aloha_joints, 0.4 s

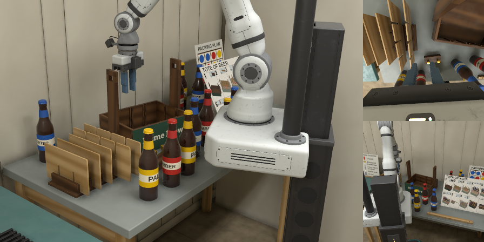R joints -1 16 123 -1 41 20, 475 2 289, 0 -1 -100, -33 -94 1, 28. Torso joints 602. Base. Camera -63 1393 733, 23 -91 -35, -97 -25 2
[-0.010, 0.272, 2.153, -0.013, 0.719, 0.356, 0.25, 0.602, 0.000, 0.000, 0.000]

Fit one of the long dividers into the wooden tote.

[-0.134, 0.392, 2.106, -0.001, 0.642, 0.517, 0.25, 0.602, 0.000, 0.000, 0.000]
